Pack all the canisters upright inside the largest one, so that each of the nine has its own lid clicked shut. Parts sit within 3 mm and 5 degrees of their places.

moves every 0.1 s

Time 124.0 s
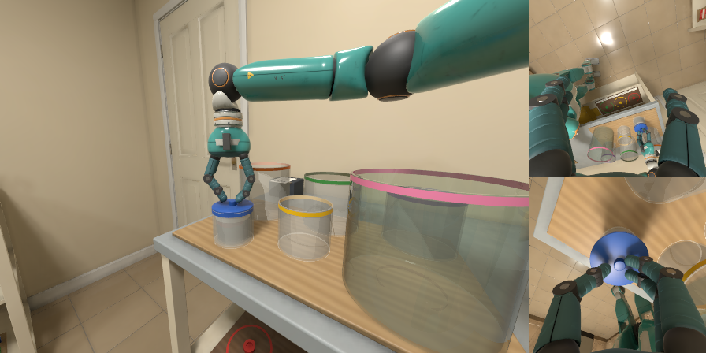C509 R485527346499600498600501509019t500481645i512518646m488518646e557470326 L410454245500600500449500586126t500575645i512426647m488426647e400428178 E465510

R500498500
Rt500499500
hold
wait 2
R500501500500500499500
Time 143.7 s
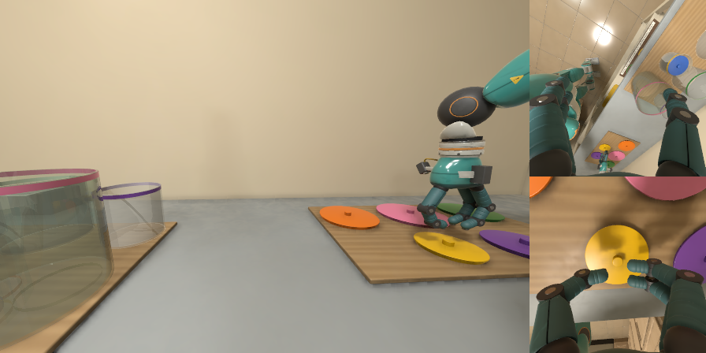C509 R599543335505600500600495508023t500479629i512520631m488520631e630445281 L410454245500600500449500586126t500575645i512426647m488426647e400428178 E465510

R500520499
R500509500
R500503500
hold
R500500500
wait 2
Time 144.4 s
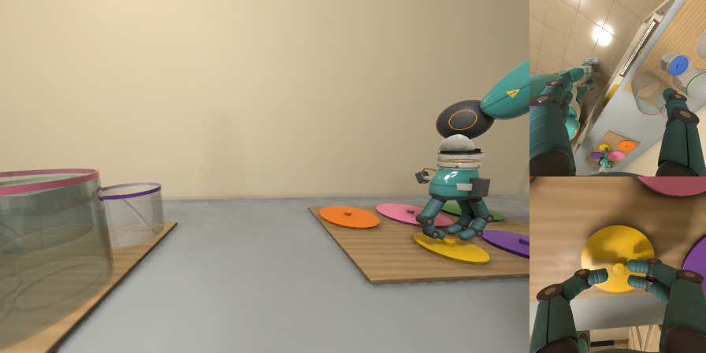C509 R599547335505600501600495508023t500479629i512520631m488520631e630447283 L410454245500600500449500586126t500575645i512426647m488426647e400428178 E465510

R500501500500500499500
R501503500
R501504500
R501505500
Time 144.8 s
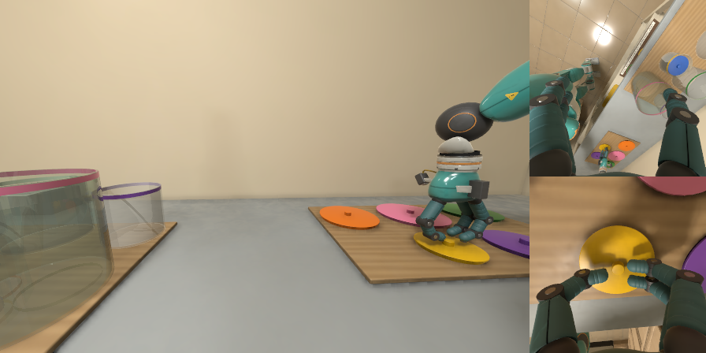C509 R600548335506600501599494508023t500479629i512520631m488520631e629447284 L410454245500600500449500586126t500575645i512426647m488426647e400428178 E465510

R500506500
R500506500
R500505500
R500503500
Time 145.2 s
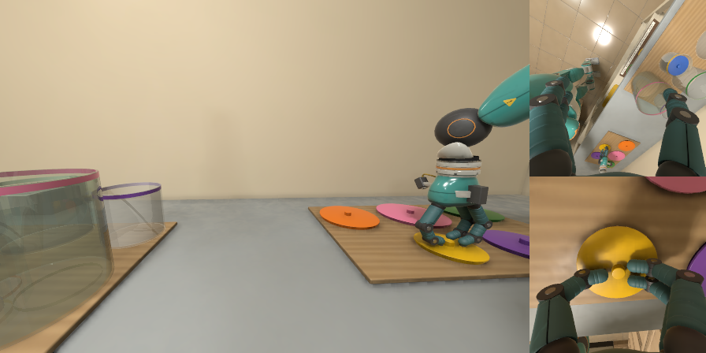C509 R600551335506600501599494508023t500479629i512520631m488520631e629448285 L410454245500600500449500586126t500575645i512426647m488426647e400428178 E465510

R500502500
hold
hold
Rt500505500i500495500m500495500
hold
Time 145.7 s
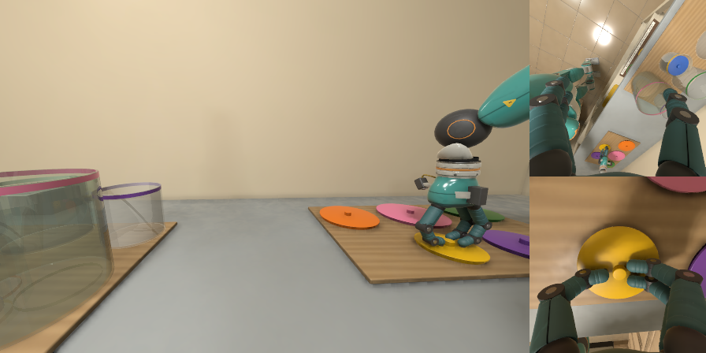C509 R600551335506600501599494508022t500480629i512519631m488519631e629448285 L410454245500600500449500586126t500575645i512426647m488426647e400428178 E465510

Ri500495500m500495500
Rt500503501i500495500m500495500
Ri500495500m500495500
Rt500503500i500499500m500495500
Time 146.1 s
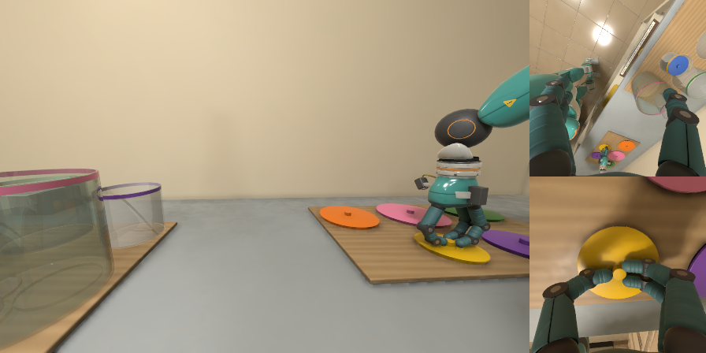C509 R600551335506600501599494508011t500485630i512513631m488513631e629448285 L410454245500600500449500586126t500575645i512426647m488426647e400428178 E465510

Rt500503500m500499500
Rt500503498i500496498m500497498
Rt500509494i500490495m500491495
Rt500511492i500487493m500488493
Ri500489494m500489494
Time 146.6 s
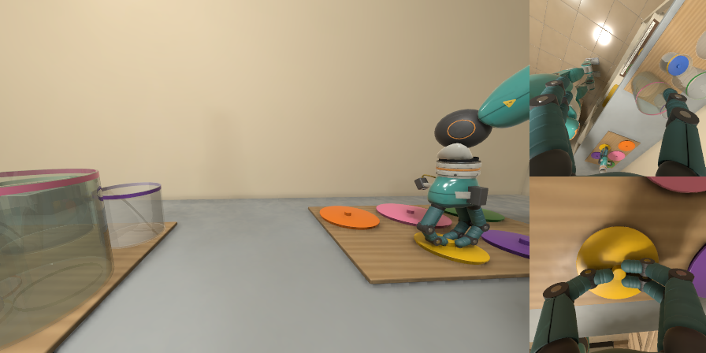C509 R600551335506600501599494508009t500486629i512512631m488512631e629448285 L410454245500600500449500586126t500575645i512426647m488426647e400428178 E465510

R500497500t500513492i500487494m500488494
R499493501
R497485502i500487493m500488493
R490478505t500514491i500487492m500487492
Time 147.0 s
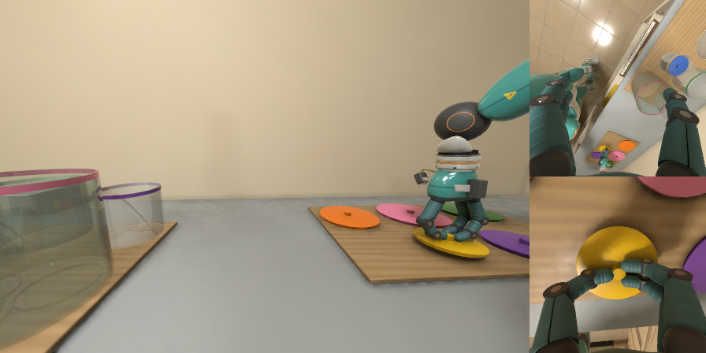C509 R599546336506600501599494508008t500486629i512512631m488512631e629447284 L410454245500600500449500586126t500575645i512426647m488426647e400428178 E465510

R476474512499500500500
R463474519t500514490i500486491
R452475523t500515490
R448476523m500486491
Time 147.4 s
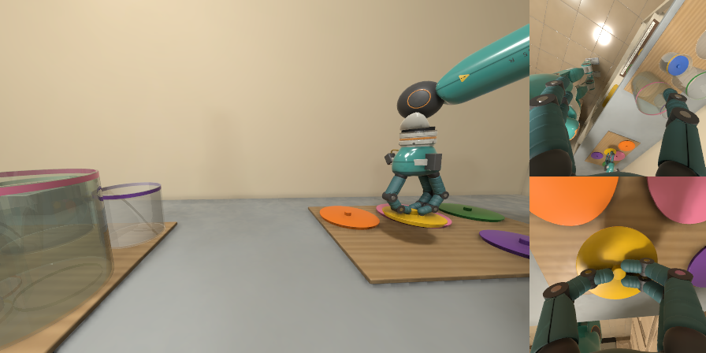C509 R585537342506600500599494508008t500486629i512512631m488512631e626450290 L410454245500600500449500586126t500575645i512426647m488426647e400428178 E465510

R445476521i500485491
R444477518t500516489
R442478515i500485490e469511535
R442478512i500484490m500485491e464507533
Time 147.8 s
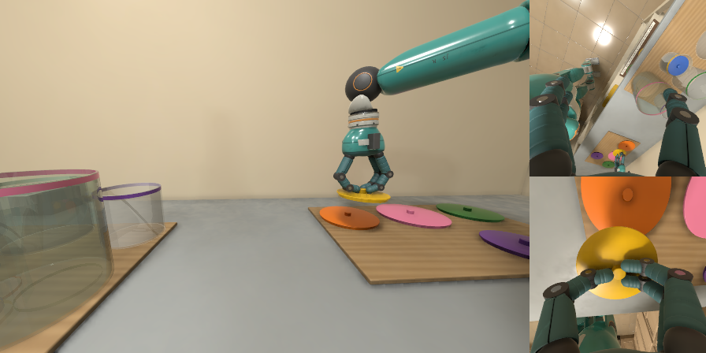C509 R558525351505600500600495508008t500486629i512512631m488512631e615457305 L410455245499600500449500586126t500575645i512426647m488426647e400428178 E465510

R442478509501500500500m500485490
R442481505t500517488
R440477502
R440479497
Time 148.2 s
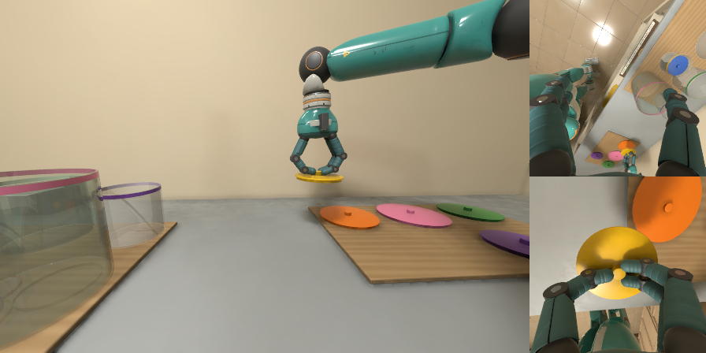C509 R532516352506600500600494508008t500486629i512512631m488512631e598458317 L410454245500600500449500586126t500575645i512426647m488426647e400428178 E465510

R440479494
R442479491
R444479488e452493510
R449480487e454491506
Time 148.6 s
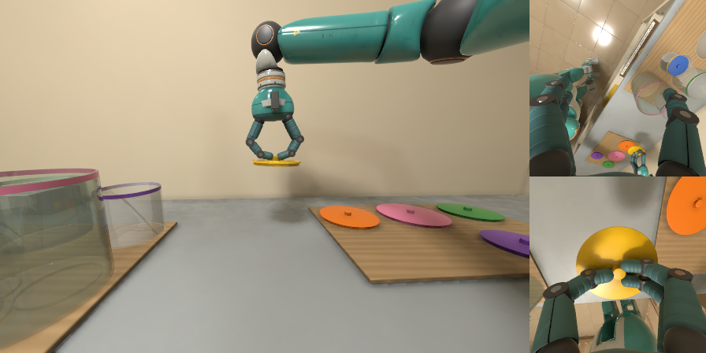C509 R507506348506600499600494508008t500486629i512512631m488512631e577457324 L410454245500600500449500586126t500575645i512426647m488426647e400428178 E465510

R457483488
R467487490
R477491493
R486494496
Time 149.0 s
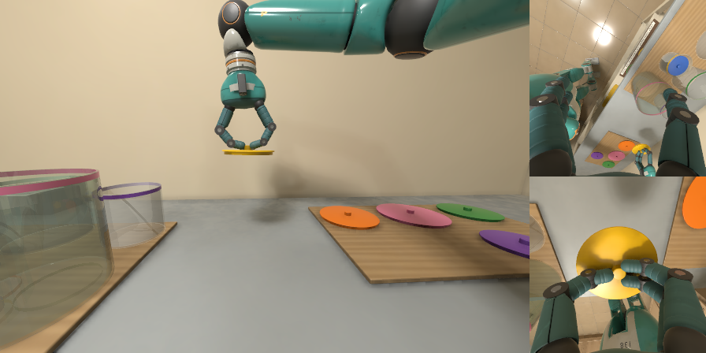C509 R495501344506600500600494508008t500486629i512512631m488512631e563455324 L410454245500600500449500586126t500575645i512426647m488426647e400428178 E465510

R493497498
hold
hold
hold
B503503506
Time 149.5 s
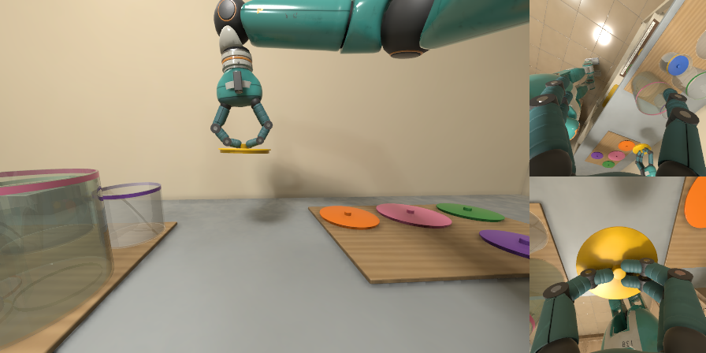C509 R494501344505600500600495508008t500486629i512512631m488512631e561455324 L410454245500600500449500586126t500575645i512426647m488426647e400428178 E465510

B508510519
B514519536
B519526549
B522530556
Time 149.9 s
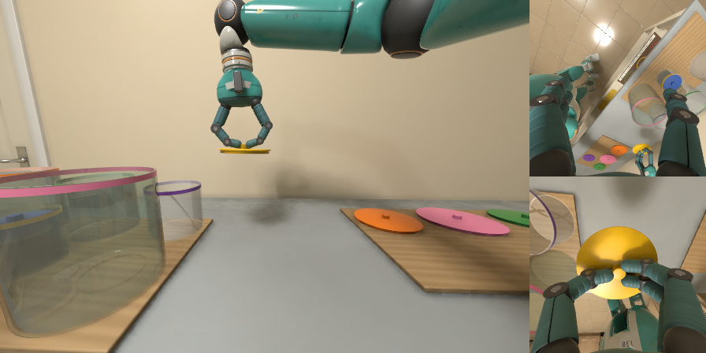C509 R493501344505600499600495508008t500486629i512512631m488512631e566455323 L410454245499600500449500586126t500575645i512426647m488426647e401428181 E465510

B523531557
B521528552
B516522541
B510514526
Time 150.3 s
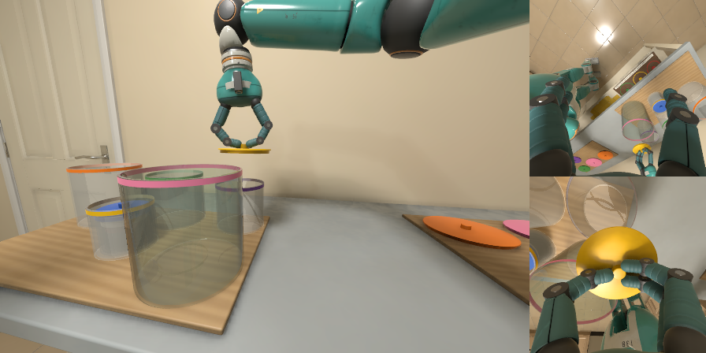C509 R494501344506600499599494508008t500486629i512512631m488512631e562455324 L410454245500600500449500586126t500575645i512426647m488426647e400428178 E465510

Rt500517489i500483489m500484490 B504506512
B506505514
B515510529
B525518547
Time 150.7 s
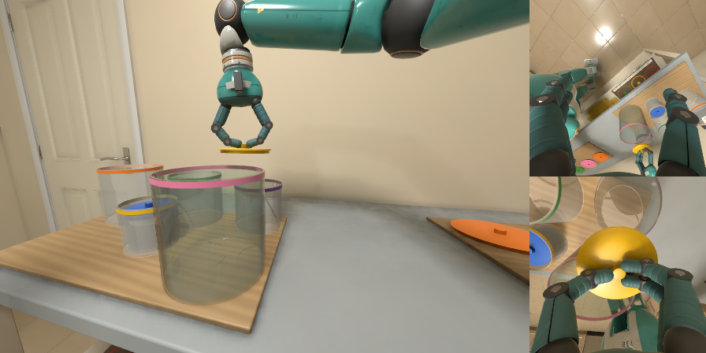C509 R494501344504600500600496508008t500486630i512512631m488512631e563455323 L410454245499600500449499586126t500575645i512426647m488426647e399428180 E465510

B532524558
B533526561
B530524557
B523518545
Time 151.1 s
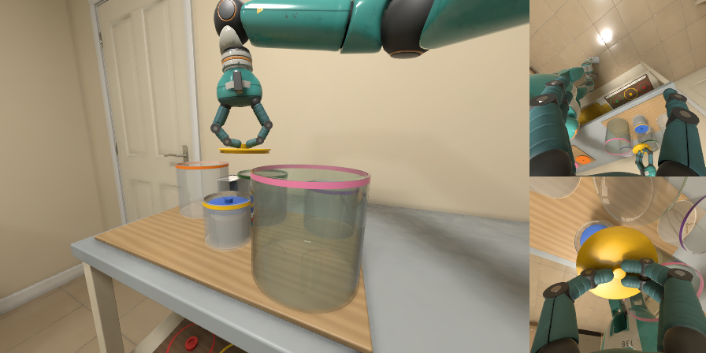C509 R494501344506600499599494508008t500486630i512512631m488511631e566455323 L410454245500600500449500586126t500575645i512426647m488426647e401428180 E465510

B514511527
hold
hold
hold
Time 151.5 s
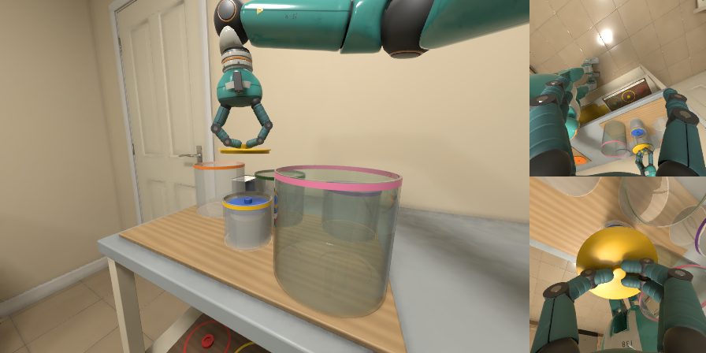C509 R494501344505600500600495508008t500486630i512512631m488511631e561455324 L410454245500600500449500586126t500575645i512426647m488426647e399428178 E465510

hold
hold
hold
hold
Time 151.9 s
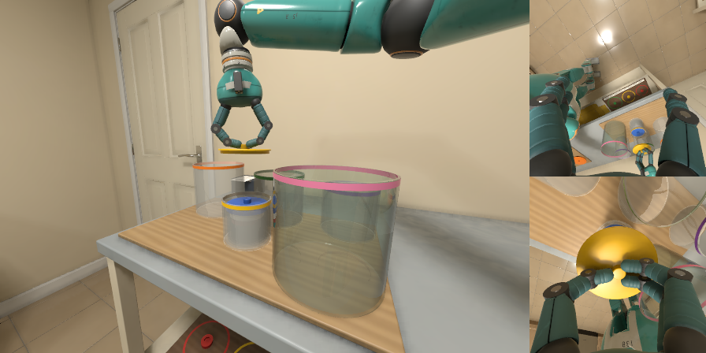C509 R494501344505600499600495508008t500486630i512512631m488511631e562455324 L410454245500600500449500586126t500575645i512426647m488426647e400428178 E465510

hold
hold
hold
hold
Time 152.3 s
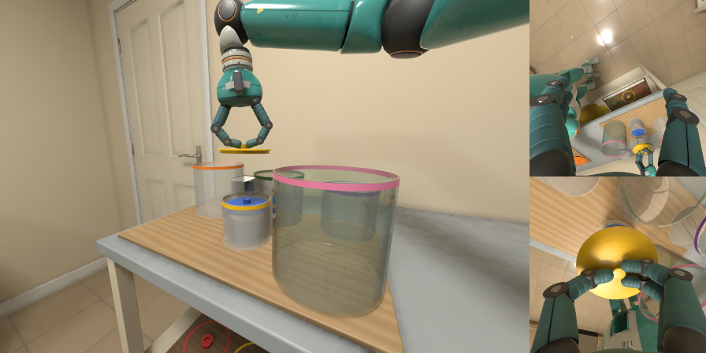C509 R494501344505600500600495508008t500486630i512512631m488511631e561455324 L410454245500600500449500586126t500575645i512426647m488426647e400428178 E465510

hold
hold
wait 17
R500507500
R500516501
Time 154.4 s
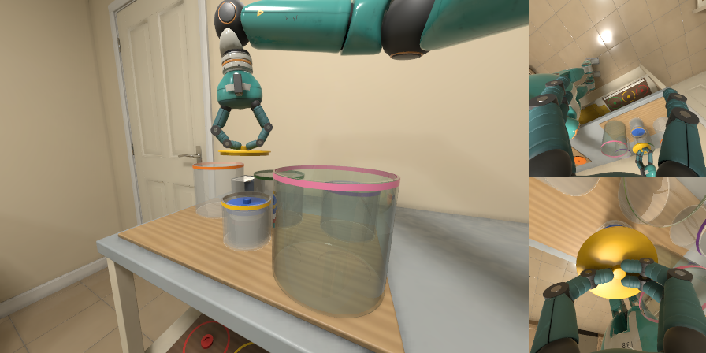C509 R494503344505600500600495508008t500486630i512512631m488511631e561455324 L410454245500600500449500586126t500575645i512426647m488426647e400428178 E465510

R500529501501500499500
R500536501
R501538501501500499500
R501533501501500499500
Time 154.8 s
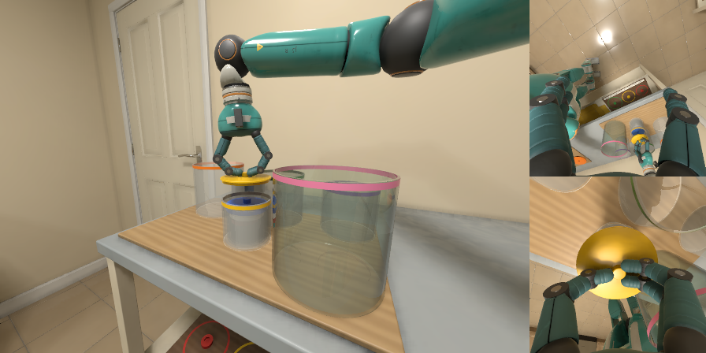C509 R494518345507600501599493508008t500486630i512512631m488511631e562461326 L410454245500600500449500586126t500575645i512426647m488426647e400428178 E465510

R500524500
R500516500500500499500
R500508500
hold
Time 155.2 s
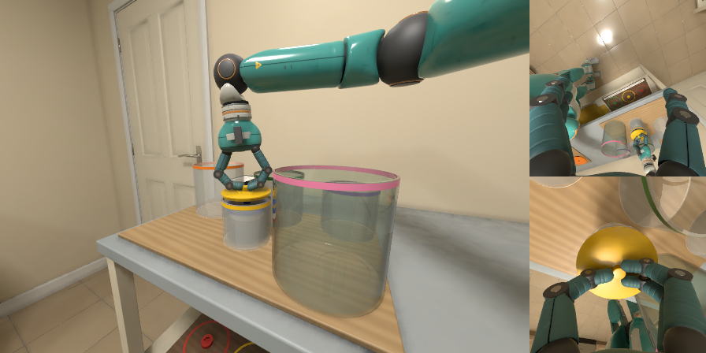C509 R494524345508600501599492508008t500486630i512512631m488511631e561465326 L410454245500600500449500586126t500575645i512426647m488426647e400428178 E465510

R500500500
R500500500
Rt500516489i500483488m500484488
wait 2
R500501501
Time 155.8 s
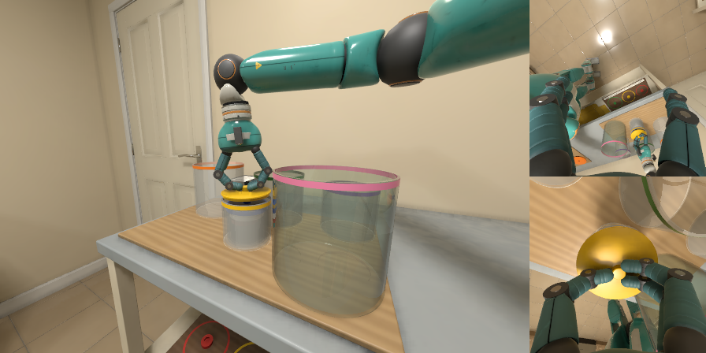C509 R494524345508600501599492508008t500486629i512512631m488511631e561465326 L410454245500600500449500586126t500575645i512426647m488426647e400428178 E465510

R500502501500500501500
R500503501500500502500
R500504500
R500505500
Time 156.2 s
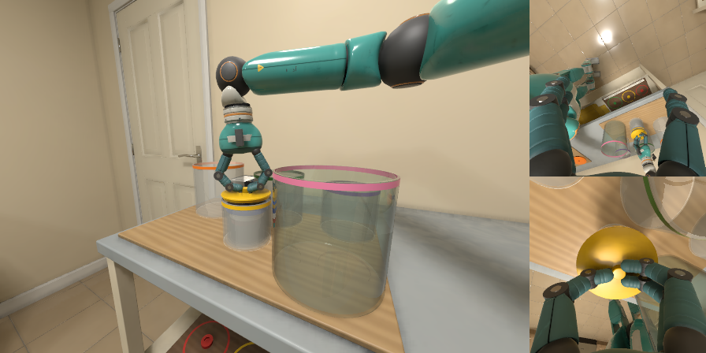C509 R494525345506600501599494508008t500486629i512512631m488511631e562466326 L410454245500600500449500586126t500575645i512426647m488426647e400428178 E465510

R500506500
R500506500
R500506500
R500505499
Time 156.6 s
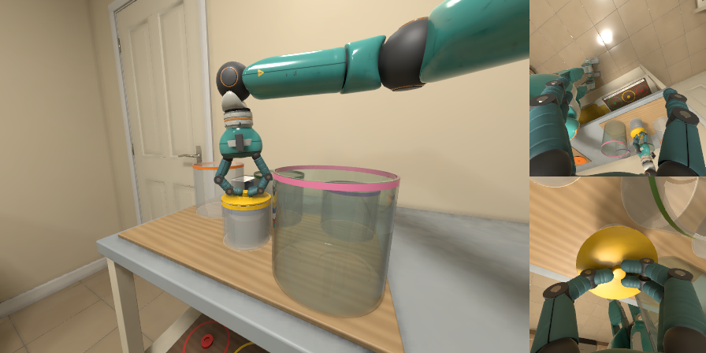C509 R494527345506600501599494508008t500486629i512512631m488511631e562467326 L410454245500600500449500586126t500575645i512426647m488426647e400428178 E465510

R500508499
R500510500
R500512500
R501514500t500517488i500484491m500485491
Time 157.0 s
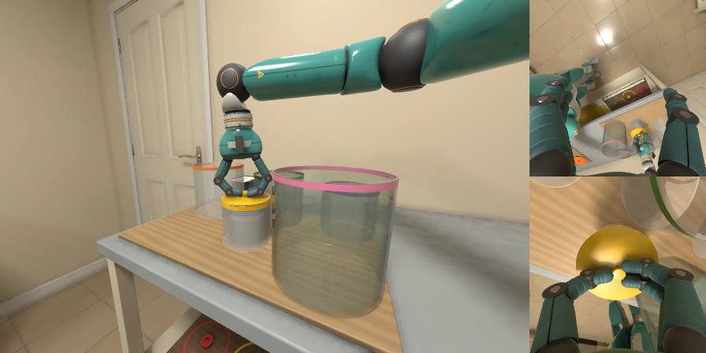C509 R493528345506600502600494508009t500486628i512512630m488512630e562467327 L410455245500600500449500586126t500575645i512426647m488426647e400428179 E465510

R501516500
hold
hold
R500509500
R500504500
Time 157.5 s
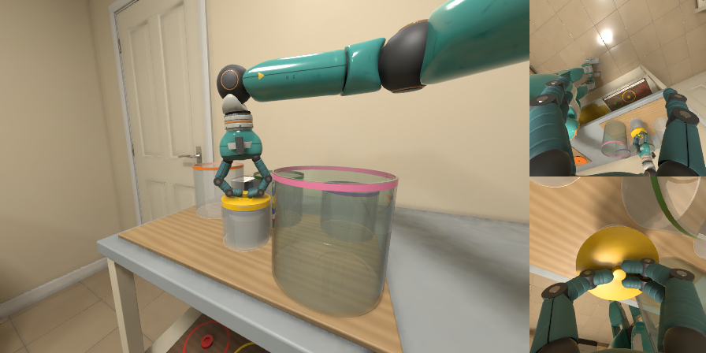C509 R493528346505600502600494508009t500486628i512513630m488512629e562467327 L410455245500600500449500586126t500575645i512426647m488426647e400428179 E465510

R500500500
R500496500
R500493500
R500490500
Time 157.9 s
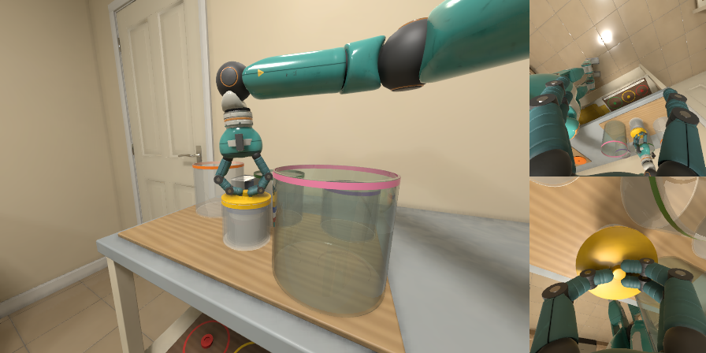C509 R494527345506600501599494508009t500486629i512512631m488512631e562466326 L410454245500600500449500586126t500575645i512426647m488426647e400428178 E465510

R500484499
R500478500
R501466501
R501456501
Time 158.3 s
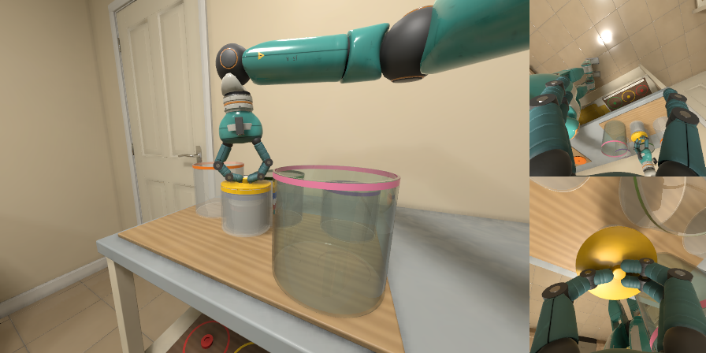C509 R494517345506600501599494508008t500486629i512512631m488511631e563462326 L410454245500600500449500586126t500575645i512426647m488426647e400428178 E465510

R502449500
R502446500
R502444500e494471493
R503445501e495464489
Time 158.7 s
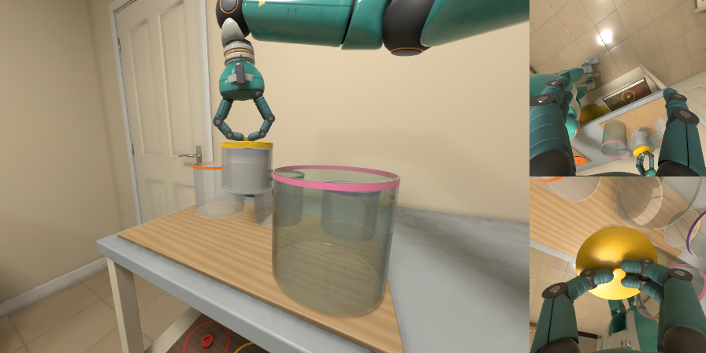C509 R495495345506600501599494508008t500486629i512512631m488511631e561452324 L410454245500600500449500586126t500575645i512426647m488426647e400428178 E465510

R508448502e499461487
R514455502e505464486
R525470504e515478491
R536479506e528489494
